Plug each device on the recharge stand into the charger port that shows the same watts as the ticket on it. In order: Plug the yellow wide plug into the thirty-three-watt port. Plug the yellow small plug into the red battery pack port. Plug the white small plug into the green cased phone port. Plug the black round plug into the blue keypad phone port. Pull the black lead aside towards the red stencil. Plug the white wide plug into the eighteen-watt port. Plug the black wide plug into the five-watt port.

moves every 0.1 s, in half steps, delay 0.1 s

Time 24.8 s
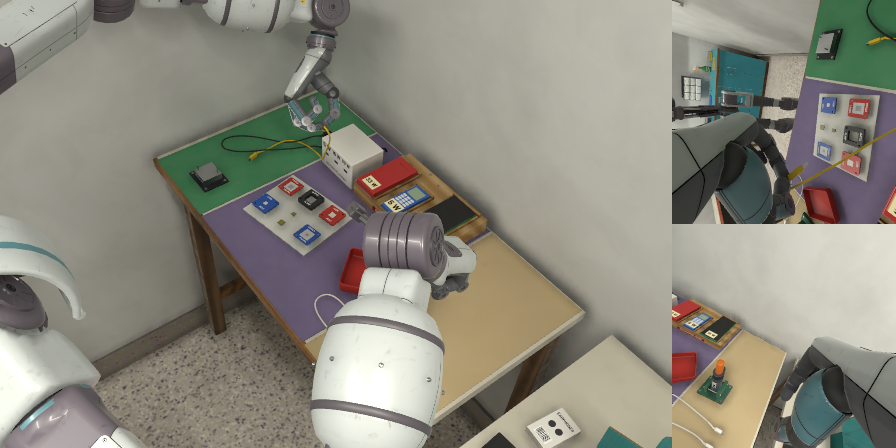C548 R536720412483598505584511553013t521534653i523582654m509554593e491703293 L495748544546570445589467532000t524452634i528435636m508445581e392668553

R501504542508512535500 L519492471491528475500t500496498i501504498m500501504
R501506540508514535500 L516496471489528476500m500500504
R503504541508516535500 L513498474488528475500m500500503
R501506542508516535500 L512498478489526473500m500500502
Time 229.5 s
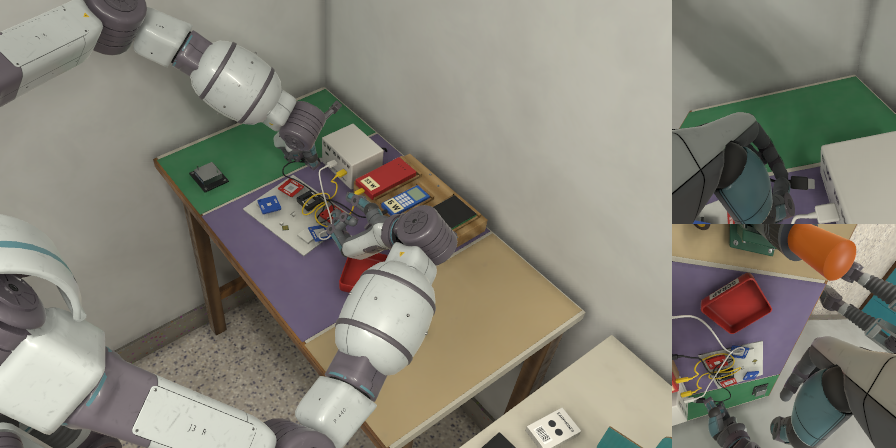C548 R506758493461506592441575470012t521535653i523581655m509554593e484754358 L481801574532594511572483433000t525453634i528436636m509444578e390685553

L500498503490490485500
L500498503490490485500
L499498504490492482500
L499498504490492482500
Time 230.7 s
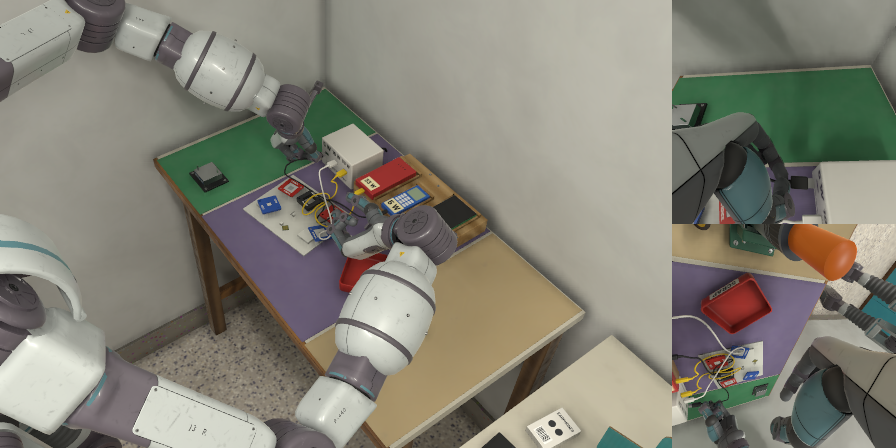C548 R506758493461506592441575470012t521535653i523581655m509554593e484754358 L483799576552586504573458446000t525453634i528436636m509444578e378687558

hold
L501500499497500497500
L501500499494498495500
L500500500493498493500
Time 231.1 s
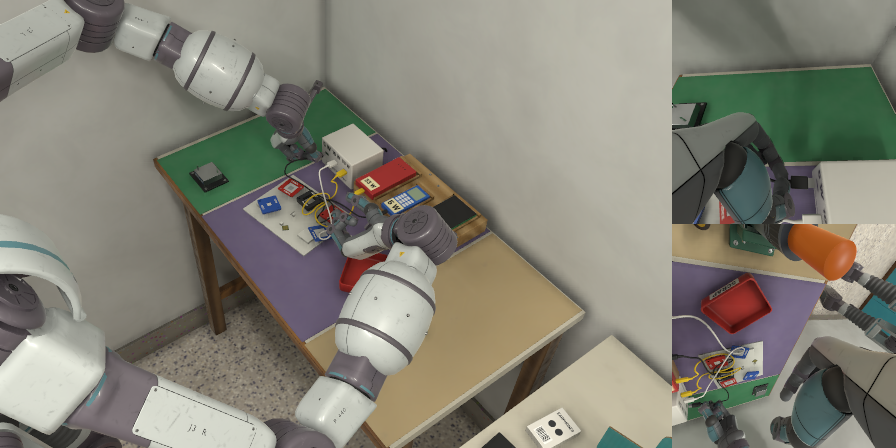C548 R506758493461506592441575470012t521535653i523581655m509554593e484754358 L484799576553585503573457447000t525453634i528436636m509444578e378687558

L501502501493498493500
L501502501491498495500
L500502500491498495500
L501500499493500493500
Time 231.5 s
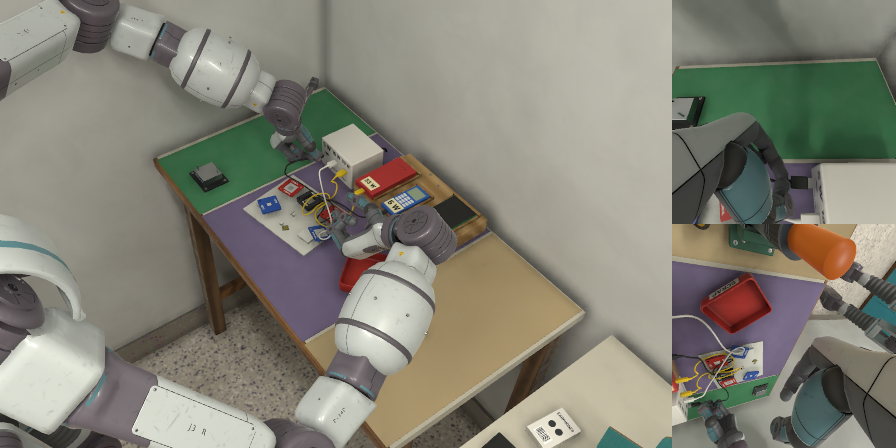C548 R506758493461506592441575470012t521535653i523581655m509554593e484754358 L484800576556583499572451451000t525453634i528436636m509444578e375688559

L501500499494500495500
L500500500
hold
hold
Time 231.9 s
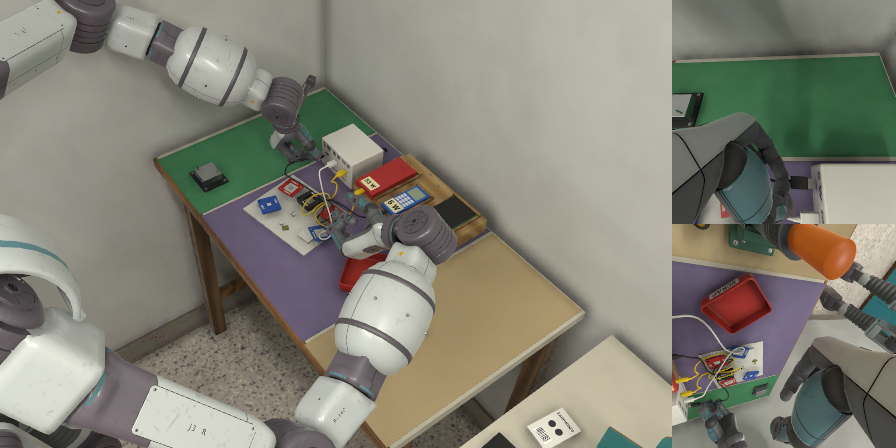C548 R506758493461506592441575470012t521535653i523581655m509554593e484754358 L484800576559581497570447453000t525453634i528436636m509444578e373689559

hold
hold
L501500499
L503502500
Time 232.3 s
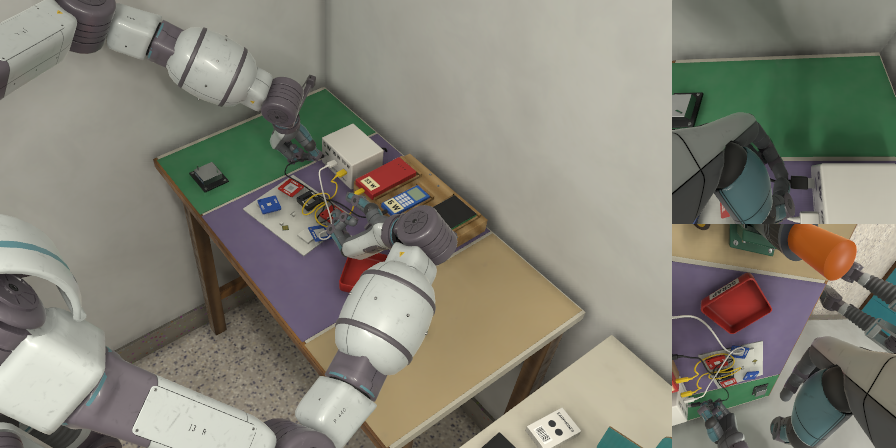C548 R506758493461506592441575470012t521535653i523581655m509554593e484754358 L484800576559581497570447453000t525453634i528436636m509444578e373689559

L504502501
L506500503
L507500504
L507500504
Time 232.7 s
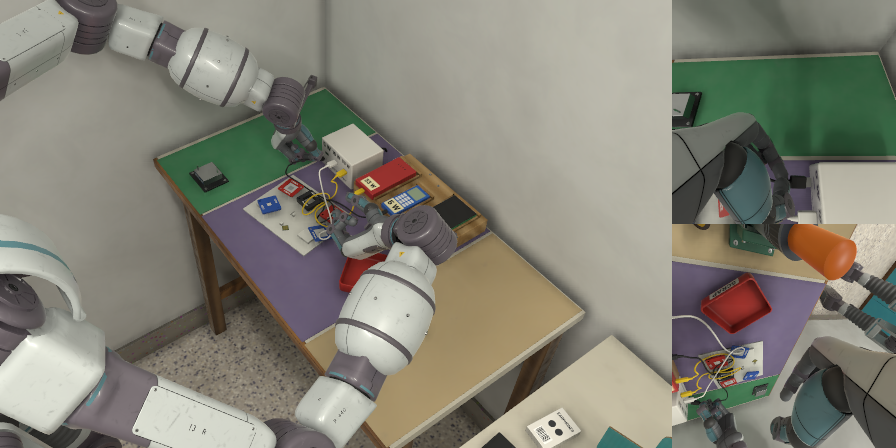C548 R506758493461506592441575470012t521535653i523581655m509554593e484754358 L485800576559581496570447453000t525453634i528436636m509444578e374689559

hold
hold
hold
hold
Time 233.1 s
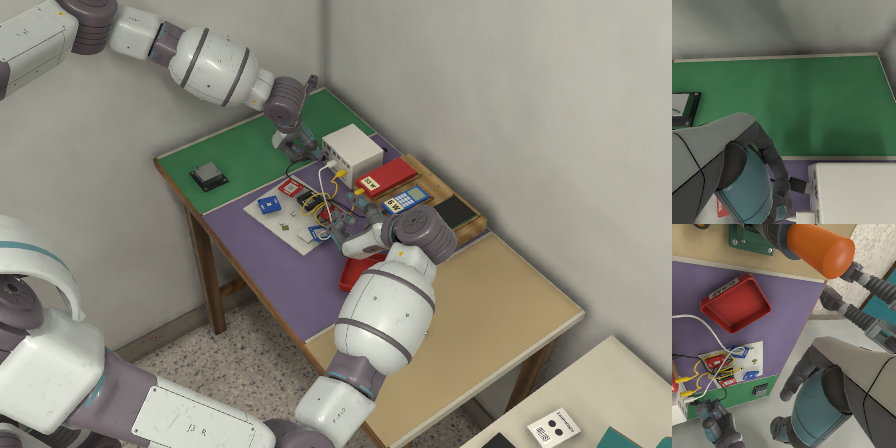C548 R506758493461506592441575470012t521535653i523581655m509554593e484754358 L486800576559581497570447453000t525452634i528436636m509444578e374689559

L499500499500498500500
L494498497
L493492502
L492488506
L495490506e496488504
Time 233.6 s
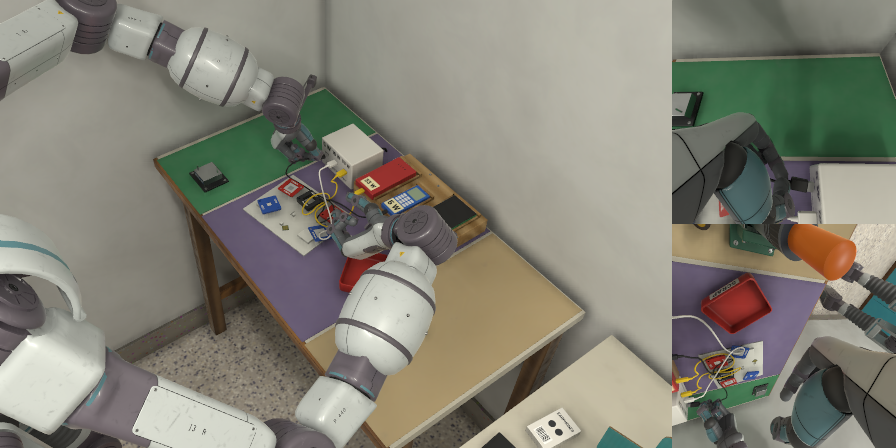C548 R506758493461506592441575470012t521535653i523581655m509554593e484754358 L485799576559581497571447454000t525453634i528436636m509444578e373689559

L497496503
hold
hold
hold
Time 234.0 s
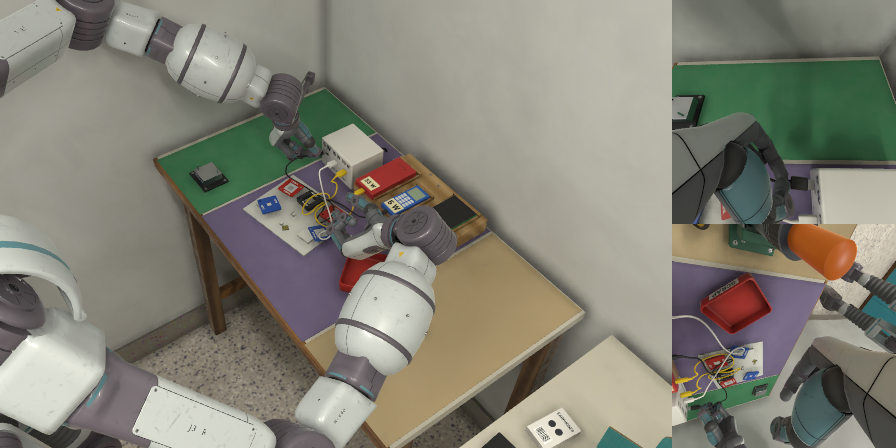C548 R506758493461506592441575470012t521535653i523581655m509554593e484754358 L484798577559581497571447454000t525453634i528436636m509444578e373687560

hold
hold
hold
L500504497
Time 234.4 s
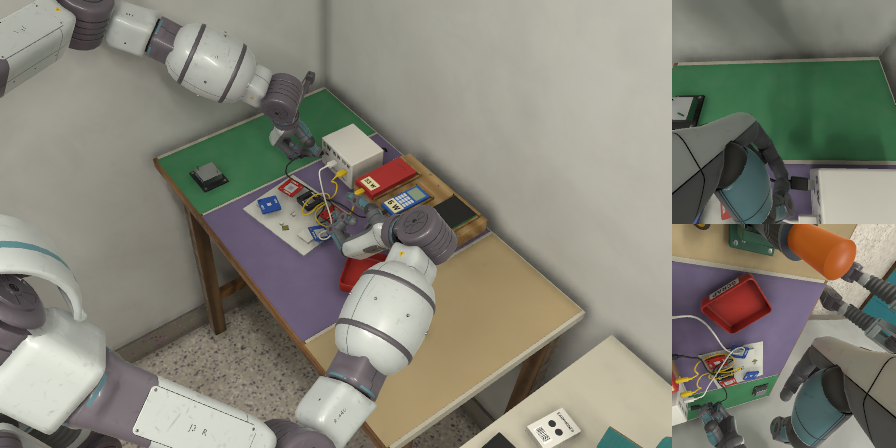C548 R506758493461506592441575470012t521535653i523581655m509554593e484754358 L484798577559581497571447454000t525453634i528436636m509444578e373687560

L501508496
L503510494
L504508496
hold
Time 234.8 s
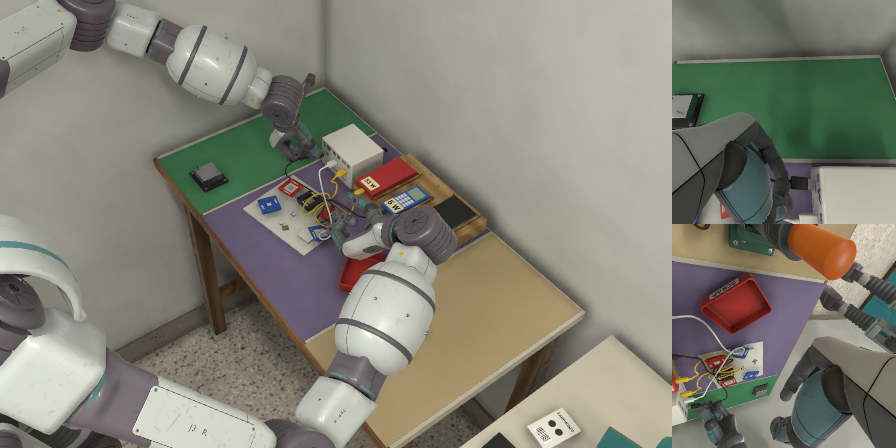C548 R506758493461506592441575470012t521535653i523581655m509554593e484754358 L484799576559581497571447454000t525453634i528436636m509444578e373688560

hold
hold
hold
L501500501
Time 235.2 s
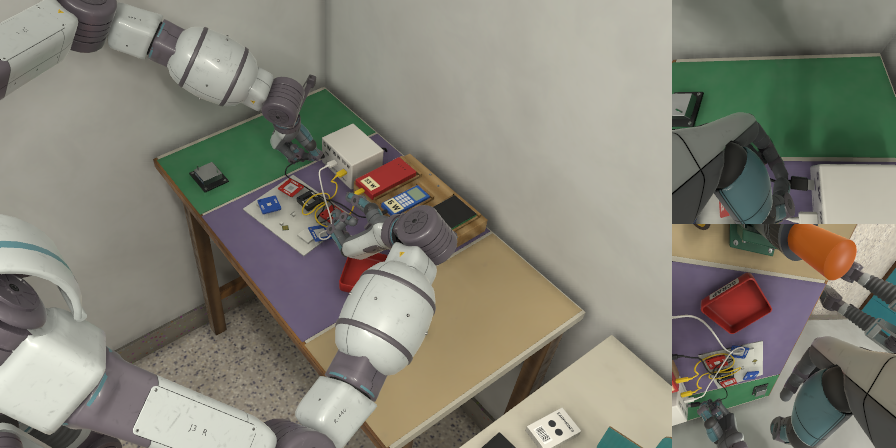C548 R506758493461506592441575470012t521535653i523581655m509554593e484754358 L485800576559581497571447454000t525453634i528436636m509444578e373688559

hold
L503500503
L504500504
hold
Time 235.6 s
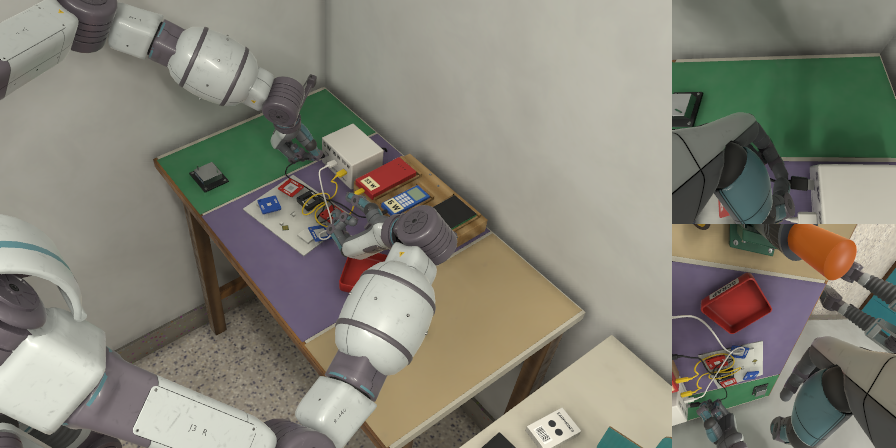C548 R506758493461506592441575470012t521535653i523581655m509554593e484754358 L485800577559581497571447454000t525452634i528436636m509444578e374688559

hold
hold
L500500503
L499500504
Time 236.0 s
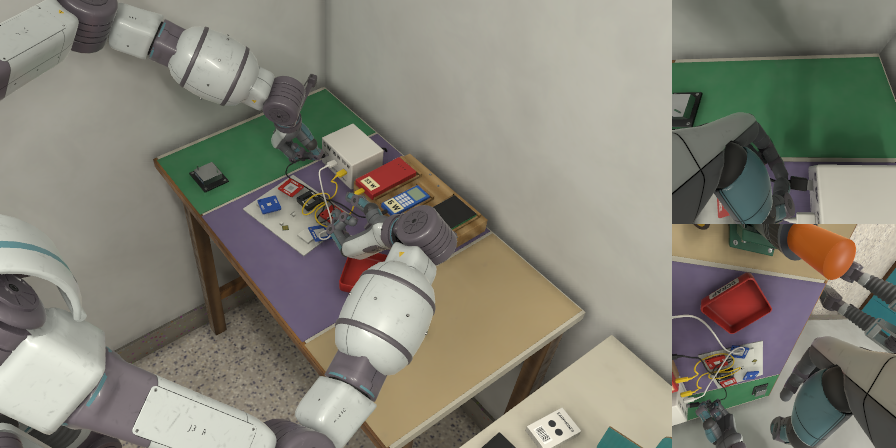C548 R506758493461506592441575470012t521535653i523581655m509554593e484754358 L485799577559581497571447454000t525452634i528436636m509444578e374688559

L499500504
hold
L503502503
hold
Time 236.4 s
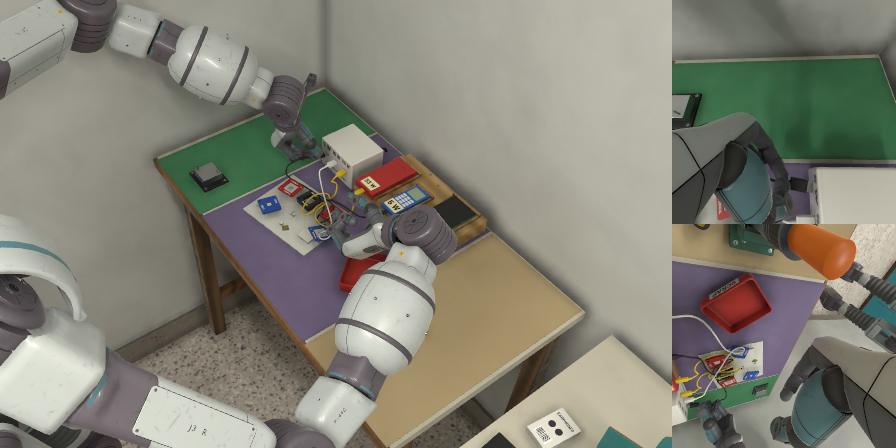C548 R506758493461506592441575470012t521535653i523581655m509554593e484754358 L485799577559581497571447454000t525452634i528436636m509444578e374688559

hold
hold
L499500499
L497500497
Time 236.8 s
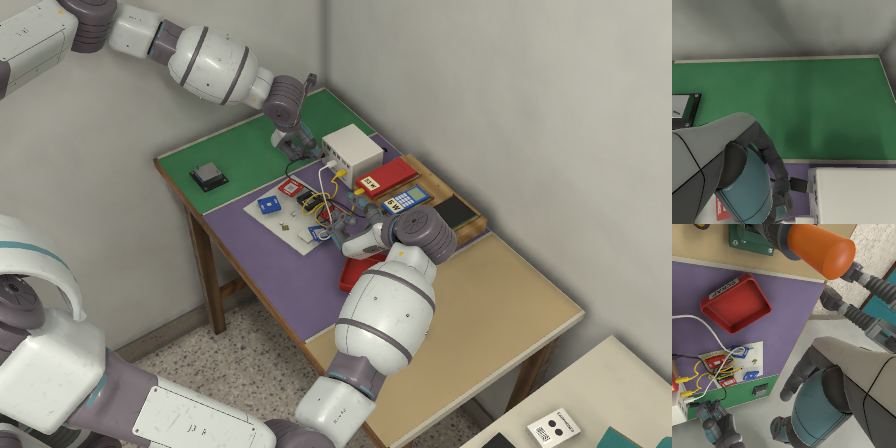C548 R506758493461506592441575470012t521535653i523581655m509554593e484754358 L485800577559581497571447454000t525452634i528436636m509444578e374688559

hold
hold
L501502501t502484491i503514490
L504502501t502481489i504517488
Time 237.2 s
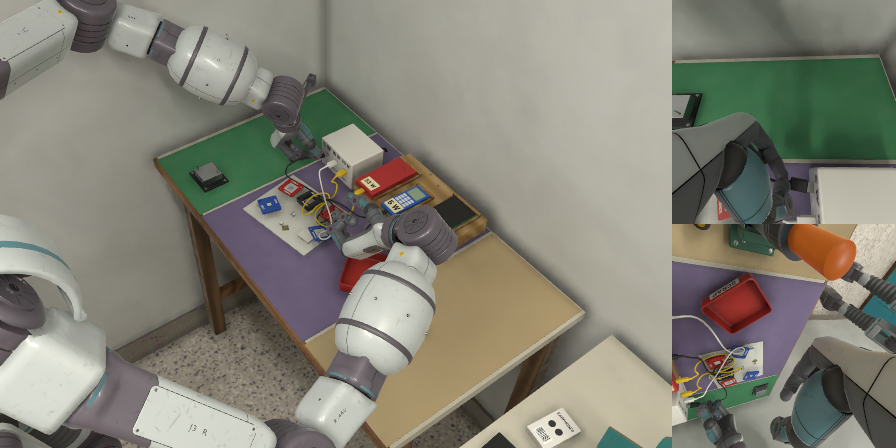C548 R506758493461506592441575470012t521535653i523581655m509554593e484754358 L485800577559581497571447454000t525453634i528436636m509444578e373688560

L507504501i504518487
L510504501t502481488
L510502501
L511500503
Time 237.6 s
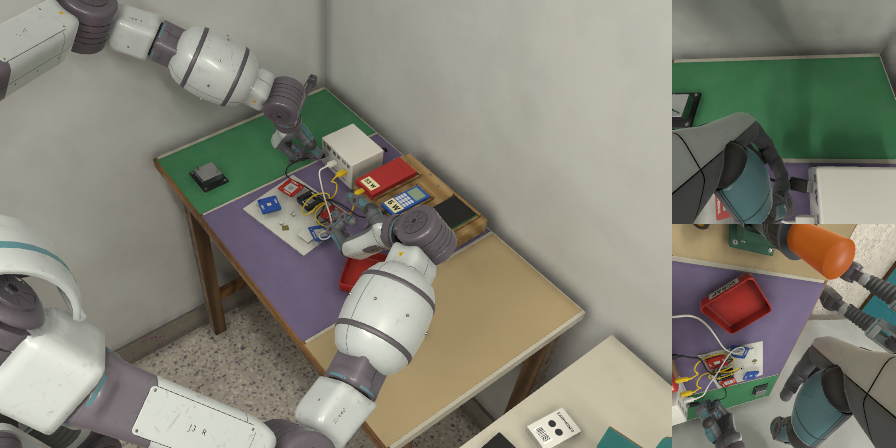C548 R506758493461506592441575470012t521535653i523581655m509554593e484754358 L485800577559581497571447454000t525452634i528436635m509444578e374689559

hold
L510502504
Lt502481489
hold
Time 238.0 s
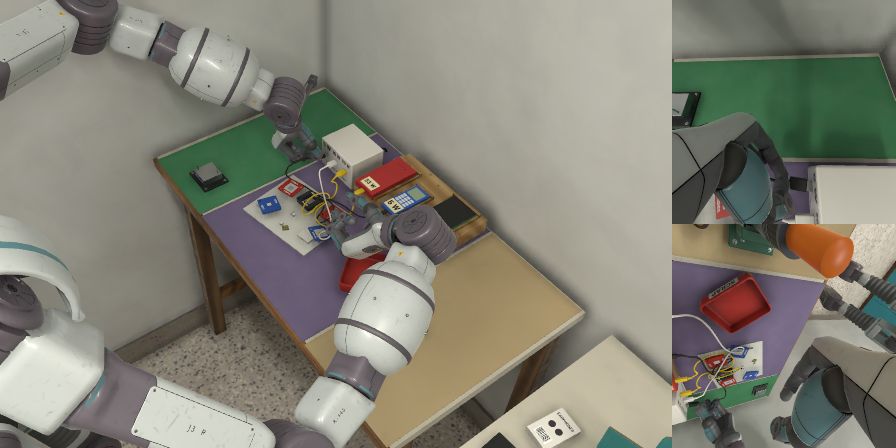C548 R505758493461506592441575470012t521535653i523581655m509554593e484754358 L485800577559581497571447454000t525452633i528436635m509444578e375689559

hold
L506500500496494499500
L501500499493488496500
L499502499490482493500
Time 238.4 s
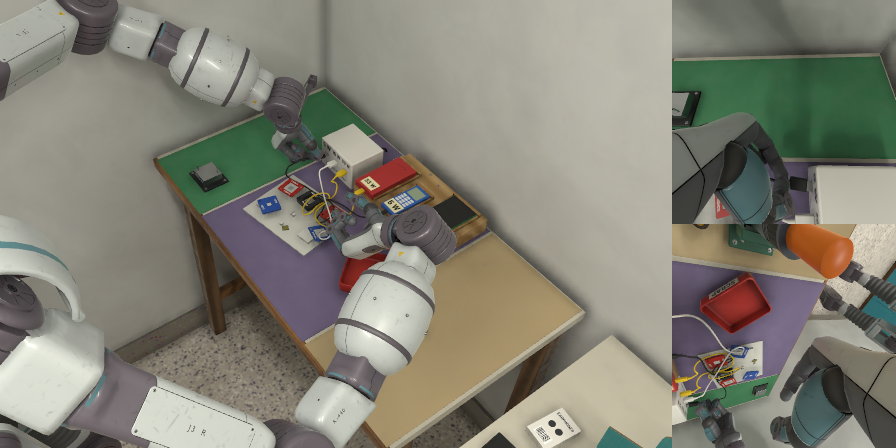C548 R506758493461506592441575470012t521535653i523581655m509554593e484754358 L485800577559580498571446455000t525452633i528436635m509444578e374689559

L497502497491480492500
L499500499494486495500
Lt502482490i504517489
L500500500t502486493i503513492m500500499
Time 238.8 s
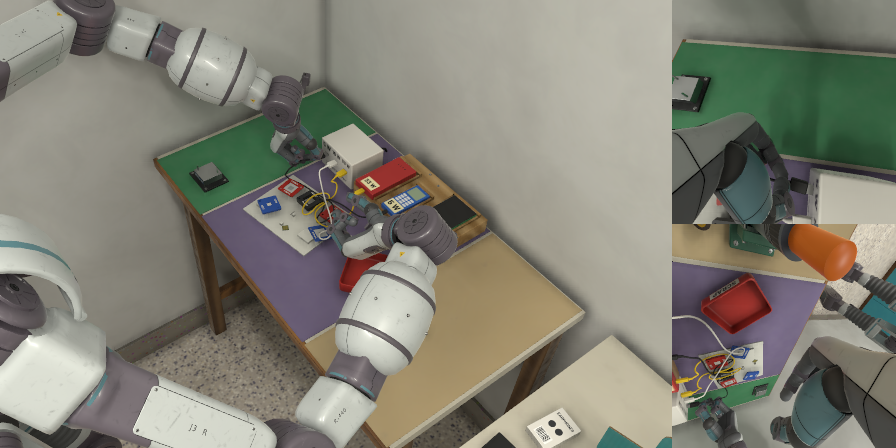C548 R506758493461506592441575470012t521535653i523581655m509554593e484754358 L485800577563577501573440467000t525452634i528436635m509444578e372690560

Lt501490495i502510494
Lt501491495i502509494
hold
Lm500500501
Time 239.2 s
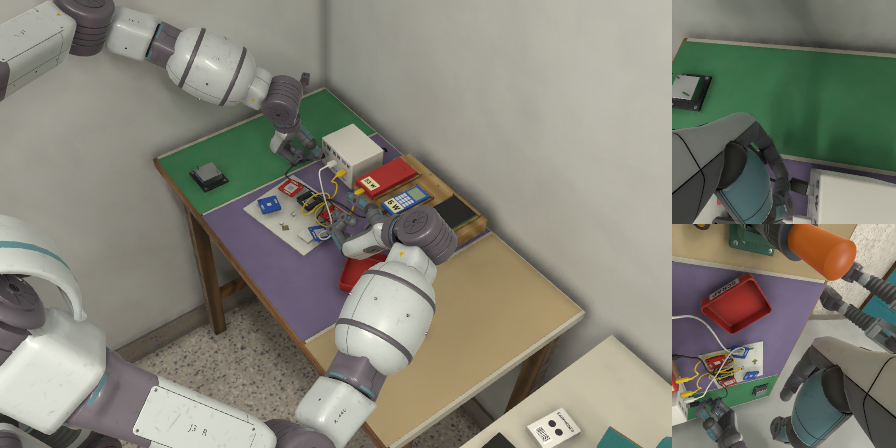C548 R506758493461506592441575470012t521535653i523581655m509554593e484754358 L485800577563577501573440467000t525452634i528436636m509444577e372690560

L499500499
L497498494
L498498493
L503498494
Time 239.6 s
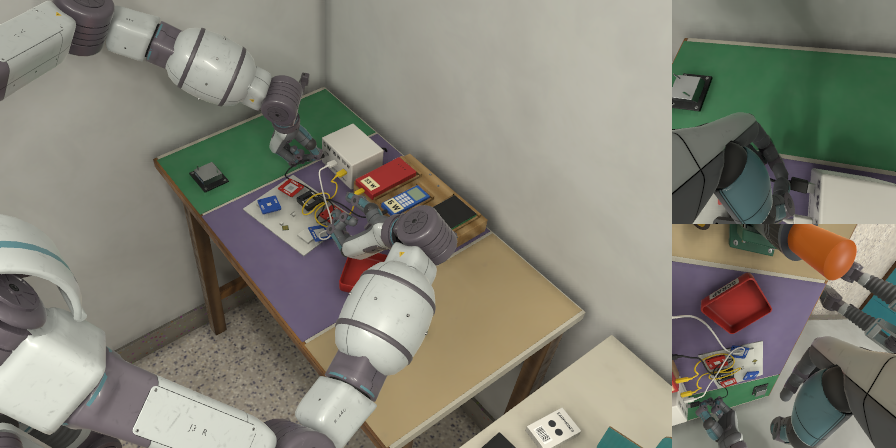C548 R506758493461506592441575470012t521535653i523581655m509554593e484754358 L485800576563577501573440467000t525452634i528436636m509444578e372690560

hold
hold
hold
hold
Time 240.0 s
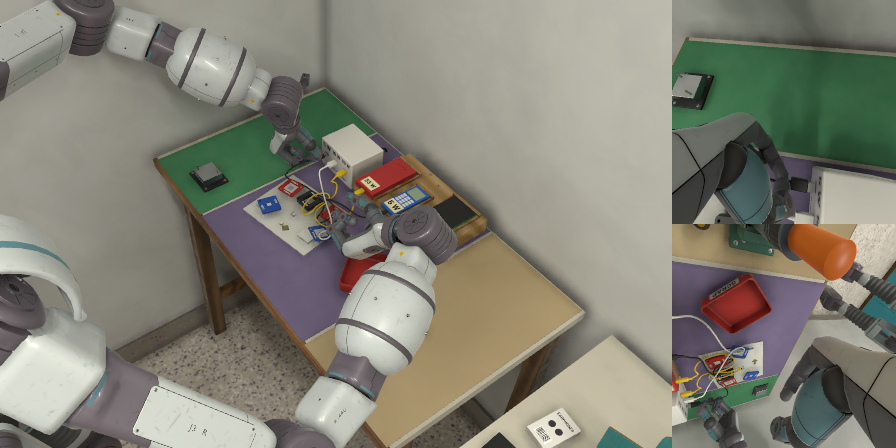C548 R506758493461506592441575470012t521535653i523581655m509554593e484754358 L485800575563577501573440467000t525452634i528436636m509444578e372690560

Le507488498
Le516472498
Le521462498
Lt501489494i502510493e524462498
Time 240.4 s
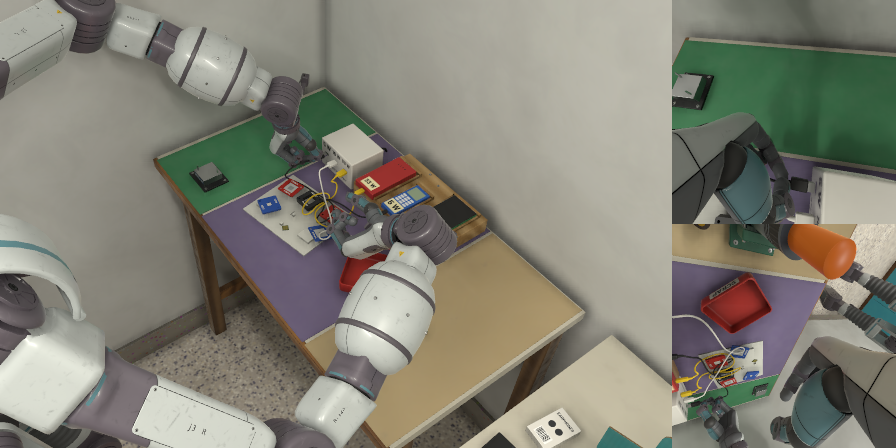C548 R506758493461506592441575470012t521535653i523581655m509554593e484754358 L485800575564577501573440467000t525452634i528436636m509444578e373687559

L501500499t501490495i502509494e521466498
Le513478498
hold
hold
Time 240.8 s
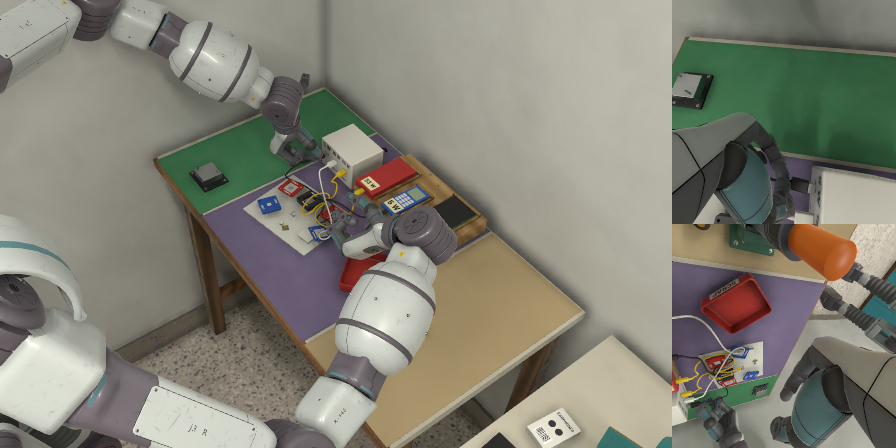C548 R506758493461506592441575470012t521535653i523581655m509554593e484754358 L485800575564577501573440467000t525452634i529436636m509444578e377681559

hold
hold
L499500501493500499500
L496500502486500498500
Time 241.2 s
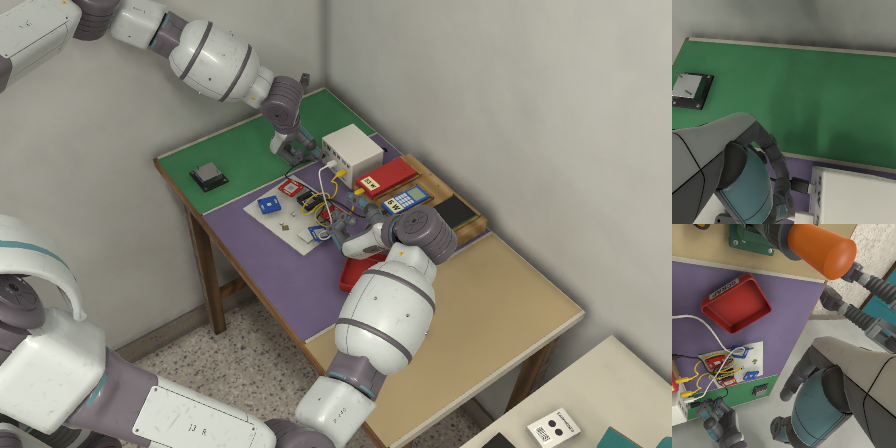C548 R506758493461506592441575470012t521535653i523581655m509554593e484754358 L485800575563577500573440468000t525452634i530436636m509444578e377681559

L496502504483502498500t500489494i500510494
L496500504484502496500t500490495
L497500503486500498500
L499500501489500497500
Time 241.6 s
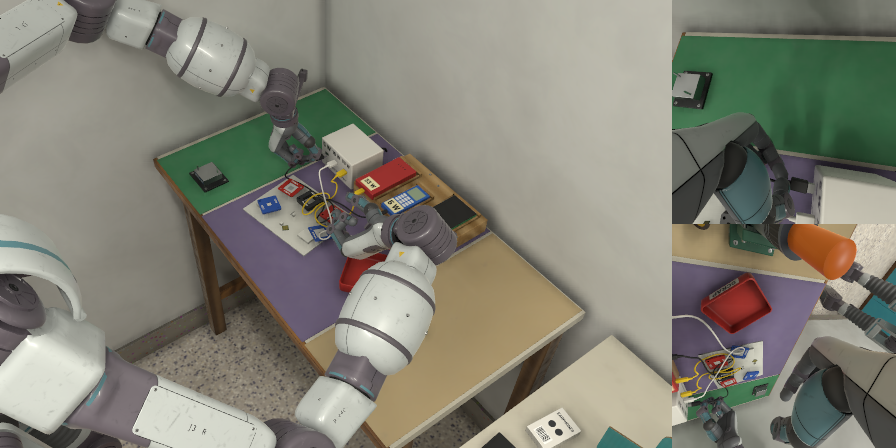C548 R506758493461506592441575470012t521535653i523581655m509554593e484754358 L484800575565575491572435475000t525452634i528436636m509444578e374683560

L501500501491502497500
L500500503491502497500
L500500503491500497500
L499502504491500497500
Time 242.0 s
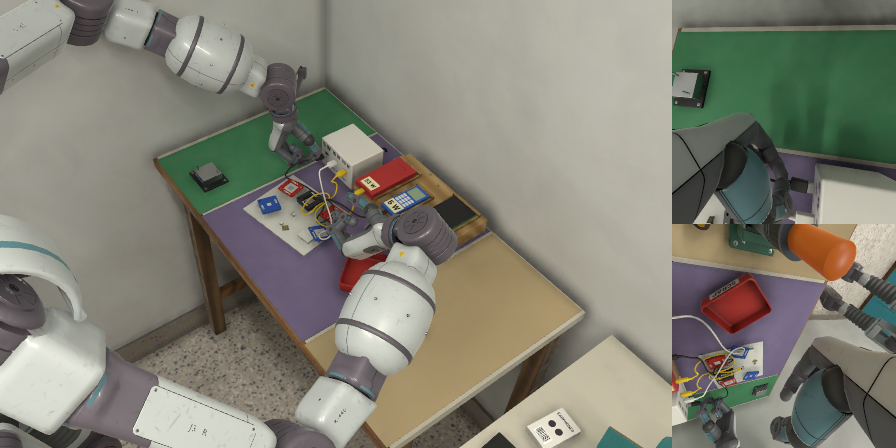C548 R506758493461506592441575470012t521535653i523581655m509554593e484754358 L485800576566574485571432479000t525452634i528436636m509444578e372685560

L499502501
L500500500497500500500
hold
hold
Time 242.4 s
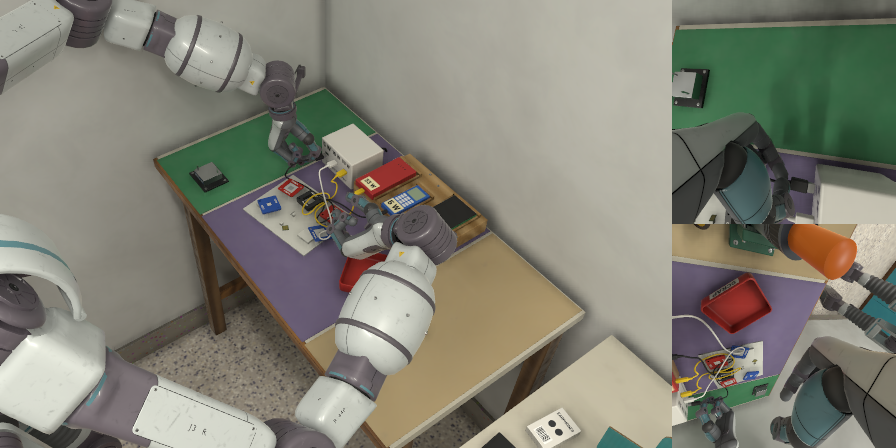C548 R506758493461506592441575470012t521535653i523581655m509554593e484754358 L484800576567573483570431481000t525452634i528436636m509444578e371686560

hold
hold
L501496501
L501494501
L501494501
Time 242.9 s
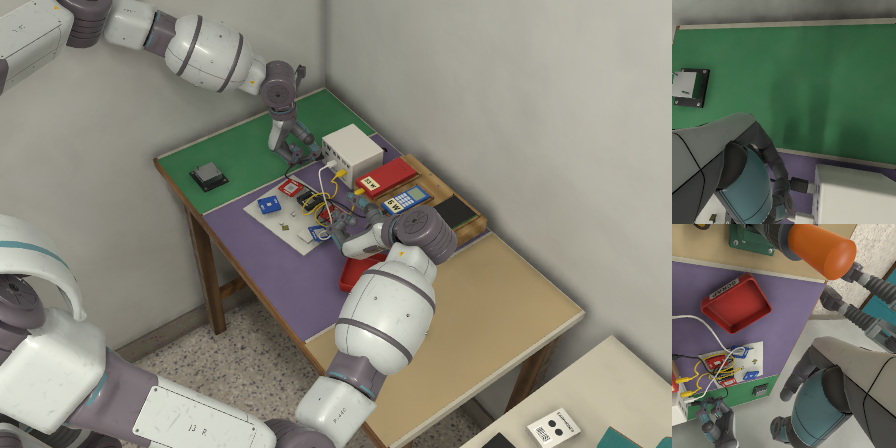C548 R506758493461506592441575470012t521535653i523581655m509554593e484754358 L485800576567573483570431481000t525452634i528436636m509444578e371686560

hold
hold
hold
L501500501
hold
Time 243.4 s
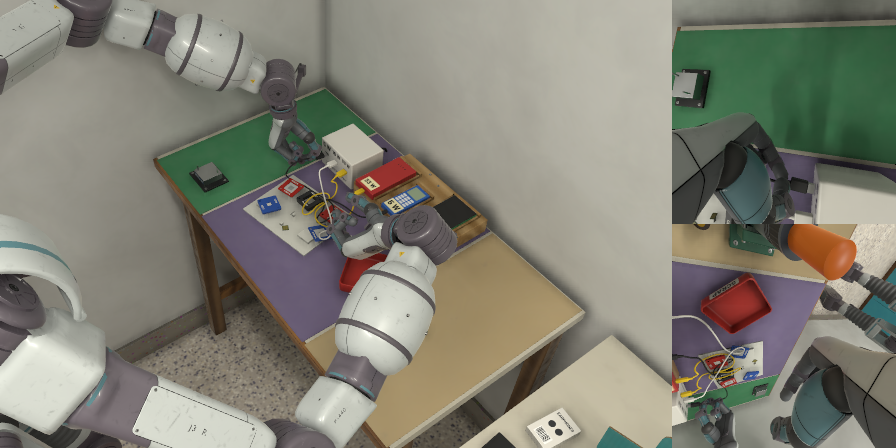C548 R506758493461506592441575470012t521535653i523581655m509554593e484754358 L485799576567573483570431481000t525452634i528436636m509444578e371686560

L504500501
L504502501
L506502503
L504500504t501489494
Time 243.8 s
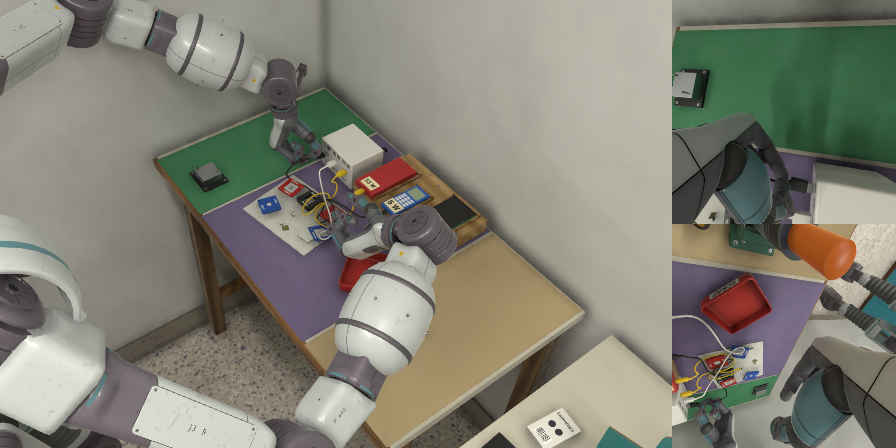C548 R506758493461506592441575470012t521535653i523581655m509554593e484754358 L485799576567573483570431481000t525452634i528436636m509444578e372686560

Lt501487493i502512492
L504500501t502486492i503514491
Lt502484491i503516490
Lt501482489i502517488
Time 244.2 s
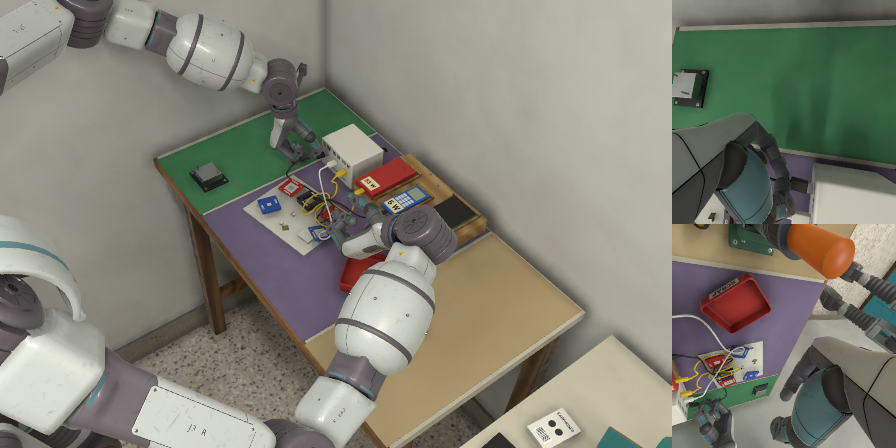C548 R506758493461506592441575470012t521535653i523581655m509554593e484754358 L485799576567573483570431481000t525452634i529436636m509444578e372686560

Lt502480488i504518487
hold
L503500503
hold
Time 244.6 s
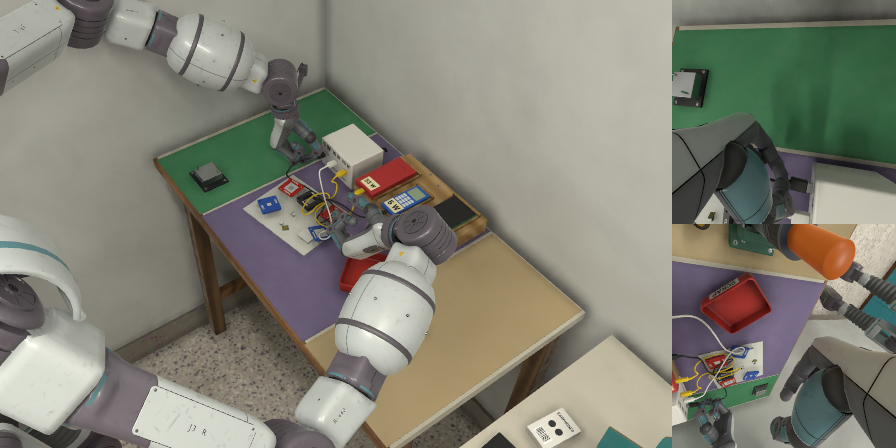C548 R506758493461506592441575470012t521535653i523581655m509554593e484754358 L486799576567573483570431481000t525452634i528436635m509444578e372686560

hold
L507502501t503480487i505520486
L510504501t503479487
L511504503
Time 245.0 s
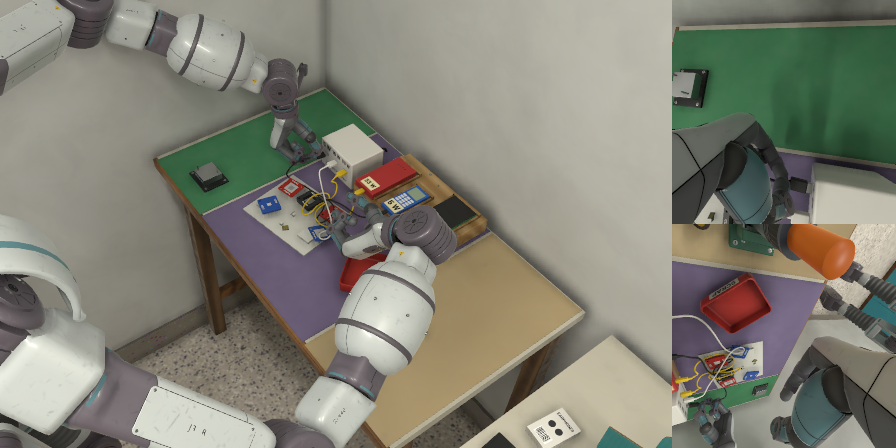C548 R506758493461506592441575470012t521535653i523581655m509554593e484754358 L486799576567573483570431481000t525452634i528436635m509444578e372686560

L513504504t503478486
L514504505i505521485
L516504507
hold
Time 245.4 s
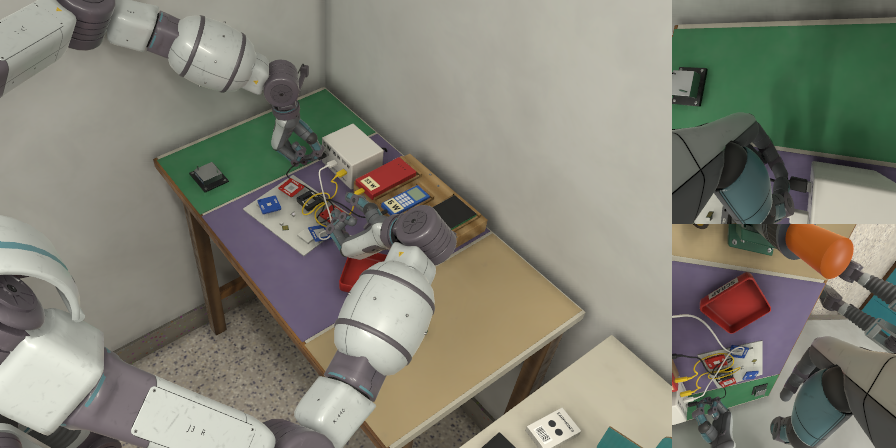C548 R505758493461506592441575470012t521535653i523581655m509554593e484754358 L486800576567573483570431481000t525451634i528436635m509444578e374687560

hold
hold
hold
L510500504506510508500t503480488i505519487
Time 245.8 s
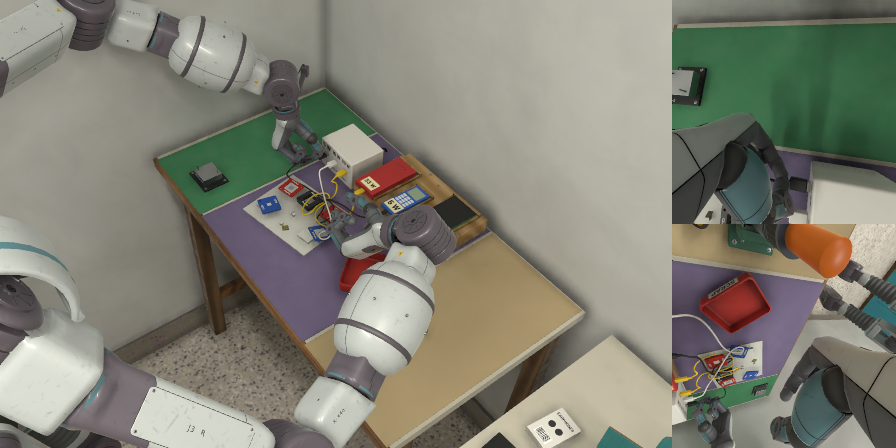C548 R505758493461506592441575470012t521535653i523581655m509554593e484754358 L487800576567573483570431481000t525451634i528436635m509444578e374687560

L507500504509518517500t502483490i504517489
L509500503512522522500t502484491i503516490
L507500504513522521500t502485491i503515491
L509500503513522521500t502486492i503514492
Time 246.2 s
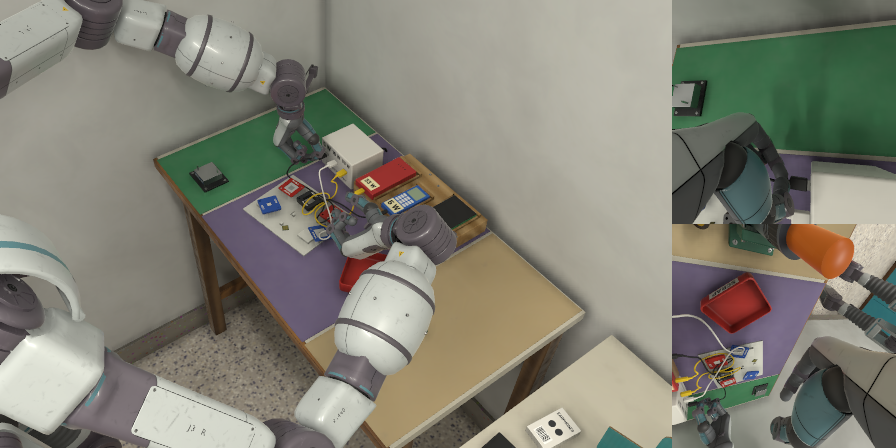C548 R506758493461506592441575470012t521535653i523581655m509554593e484754358 L486800576558579481574439470000t525451634i528436635m509444578e378685558

L509500505513520521500t501487492i502513492
L509500503513520521500e552488477
L507500504513522521500e549488477
L509500505513522521500t501488493e547492476
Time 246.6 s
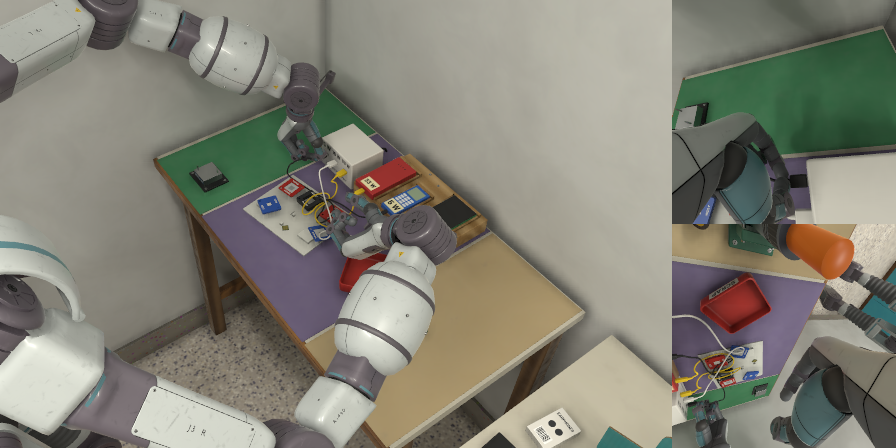C548 R506758493461506592441575470012t521535653i523581655m509554593e484754358 L486800576541589481575455452000t525452634i529436636m509444578e389682554

L507500504512520519500i502512493e545496479
L507500504507512513500
hold
hold
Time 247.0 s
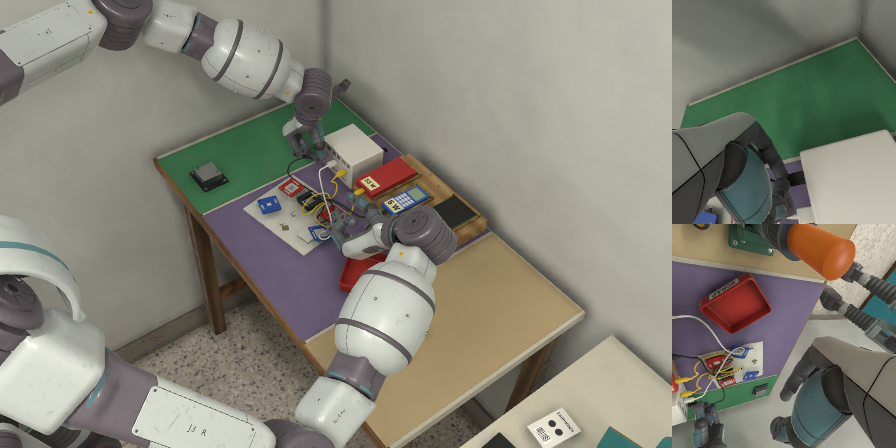C548 R506758493461506592441575470012t521535653i523581655m509554593e484754358 L486800577530594483573466441000t524452634i528436636m509444578e394682551

hold
L509500505t502486492i503514491m500500501
L513500510t503478486i505520485
L519500512t504476484i505523483
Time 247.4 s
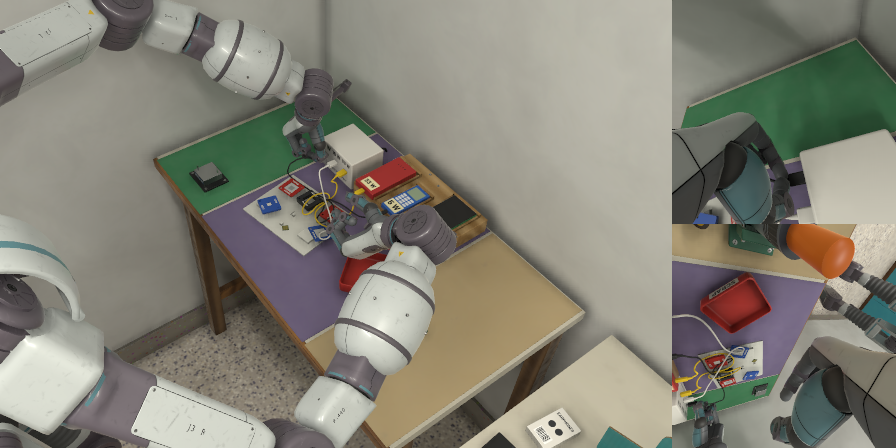C548 R506758493461506592441575470012t521535653i523581655m509554593e484754358 L486800577529594483573467441000t524452634i528436636m509444579e395682551

L520500516
L522502518t504476484
L522502518m500500499
L522502518
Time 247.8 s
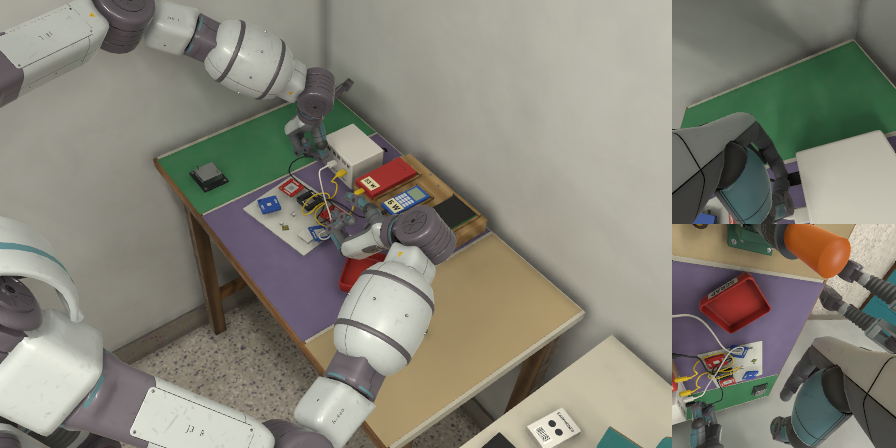C548 R505758493461506592441575470012t521535653i523581655m509554593e484754358 L487800577529594483573467441000t524451634i528436635m509444579e396683550

L522502518
hold
hold
L515502514
L510502510
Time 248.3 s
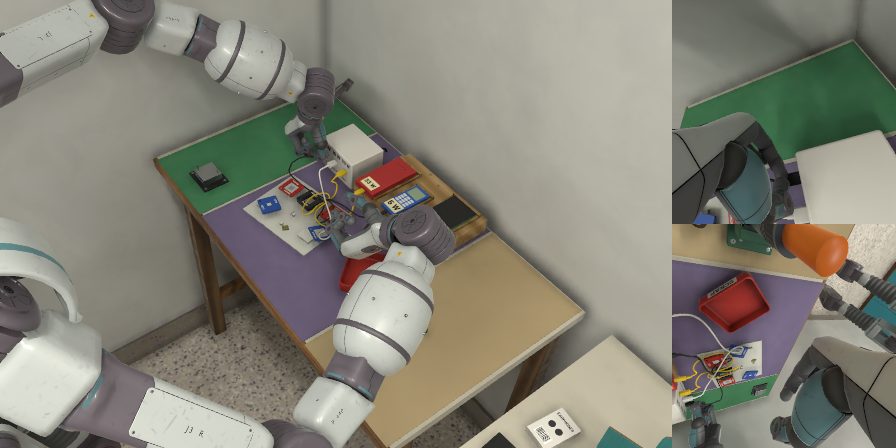C548 R505757493461506592441575470012t521535653i523581655m509554593e484754358 L487800577530594484573467441000t524451634i528436635m509444578e396683550

L504502504
L500502500
L499502499i505523483
L496502496
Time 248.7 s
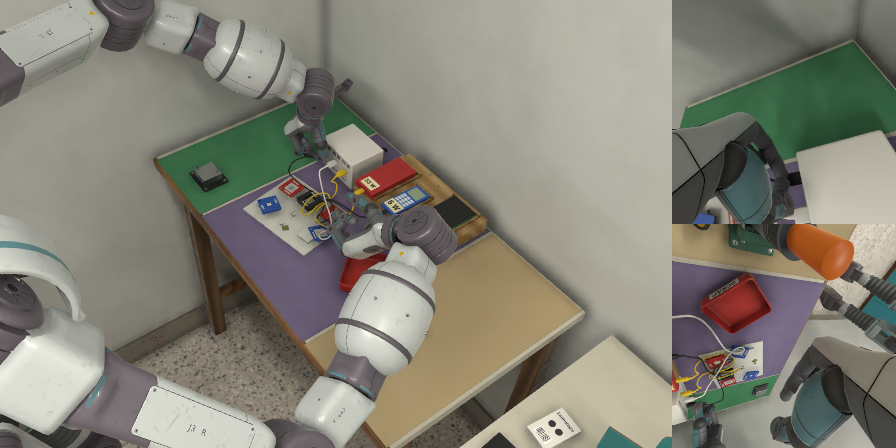C548 R506758493461506592441575470012t521535653i523581655m509554593e484754358 L487800577530594484573467441000t525451634i528436635m509444578e395682551

hold
Lt504477485i505522484
hold
Lt504476484i505523483
Li505522483
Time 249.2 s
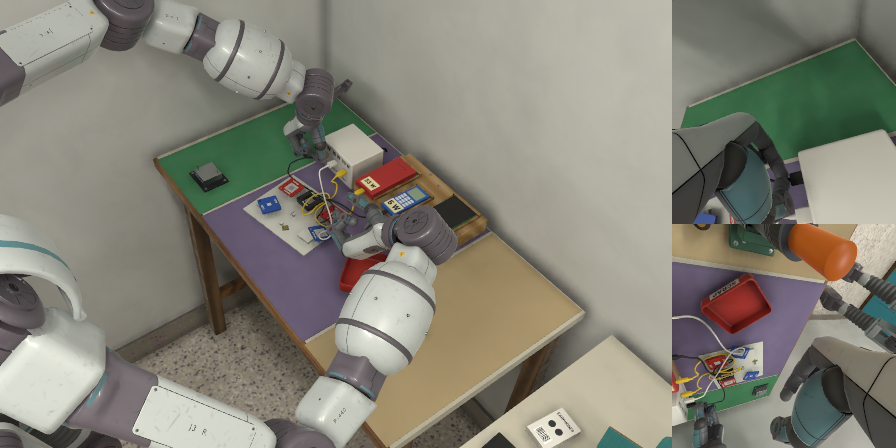C548 R506758493461506592441575470012t521535653i523581655m509554593e484754358 L486800577529594483573467441000t525451634i528436635m509444578e394682551

Lt502484489i503514489m500501503
Lt500499496i500498497m500502509
Lt500510500i498486500m500501508
Lt500512500i498484501m500501510
Lt499512501m500500503
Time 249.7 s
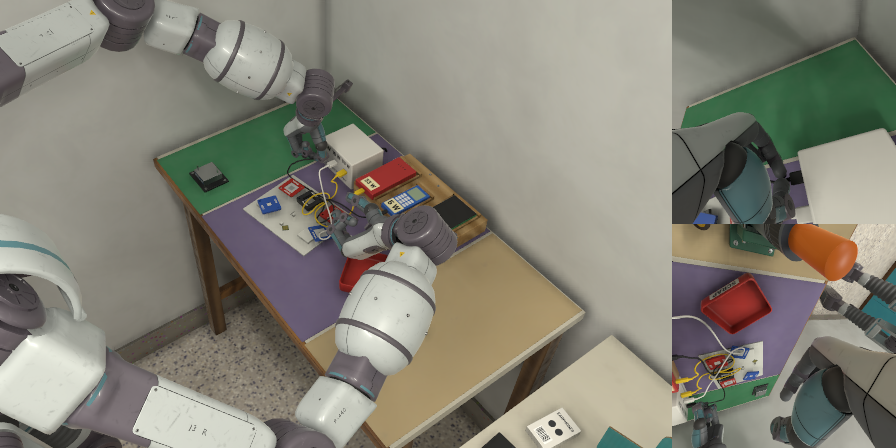C548 R506758493461506592441575470012t521535653i523581655m509554593e484754358 L486800577529594483573467441003t525459633i527424635m509446588e394682551

Lt499505500i499496500m500500505
Lt500501500
L500500500t500499500i500501500
Lt500499500
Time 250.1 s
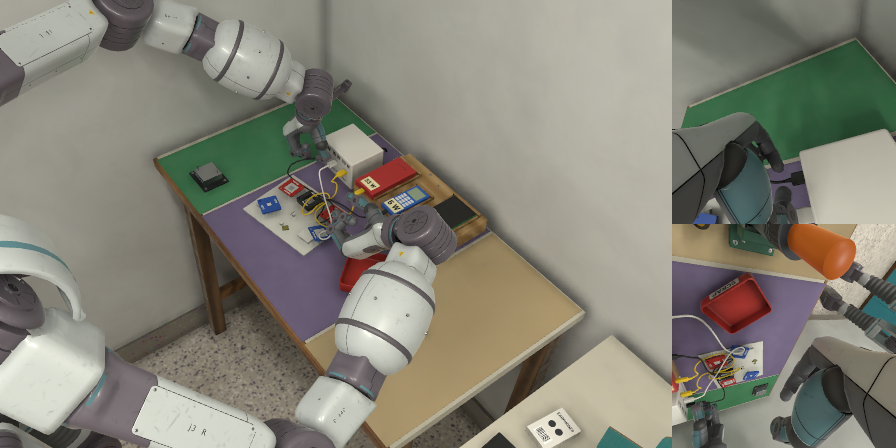C548 R506758493461506592441575470012t521535653i523581655m509554593e484754358 L486800577529594483573467441010t524464633i526420635m509446593e394682551

hold
hold
L492484500
L484466499500500503500
L476456488502494504500
